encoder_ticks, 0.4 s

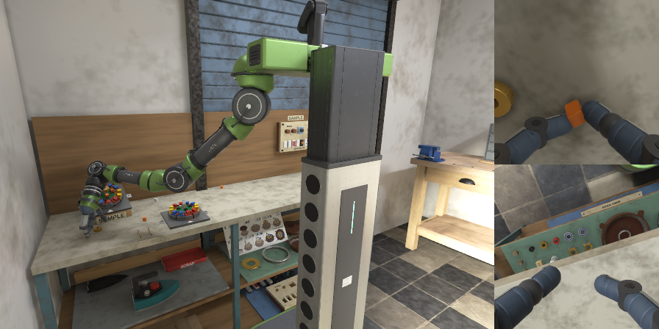R joints 43 -7 138 -35 -106 -137, 267 -477 99, 0 0 -100, 24 97 0, 66, tips 0 -21 146, 12 104 128, -12 21 147. L joints 50 41 56 -45 -98 -81, 421 758 30, 0 14 -99, -89 46 6, 52, tips 0 12 146, 12 -103 129, -12 -9 143. Torso joints 581. Base. Camera -701 689 519, 85 -48 -23, -50 -87 -1
2540,1973,3615,1647,846,492,66,0,-21,146,12,104,128,-12,21,147,2613,2515,2681,1541,933,1131,52,0,12,146,12,-103,129,-12,-9,143,581,0,0,2048

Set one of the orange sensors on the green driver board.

2541,1973,3615,1647,846,492,66,0,-21,146,12,104,128,-12,21,147,2588,2429,3010,1536,869,846,37,0,7,145,12,-106,126,-12,-3,140,581,0,0,2048
